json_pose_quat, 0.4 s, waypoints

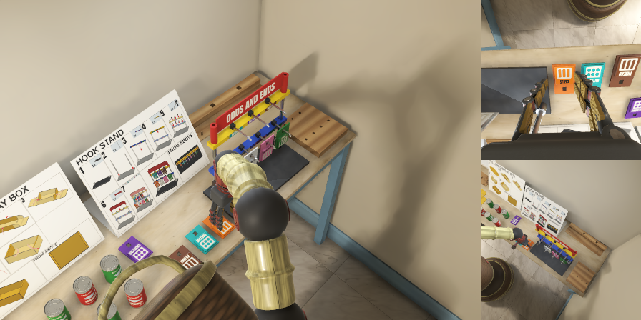R 574 -190 70, 7 1 -100, -24 97 -1, 61. Base. Camera -220 281 1481, 53 -35 -78, -54 -84 1
{"arm": {"position": [0.574, -0.190, 0.070], "rotation": [0.037, -0.122, 0.992, 0.001], "gripper": 0.061}, "base": [0.000, 0.000, 0.000]}

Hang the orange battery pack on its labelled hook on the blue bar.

{"arm": {"position": [0.571, -0.183, 0.068], "rotation": [0.004, -0.123, 0.992, 0.000]}}
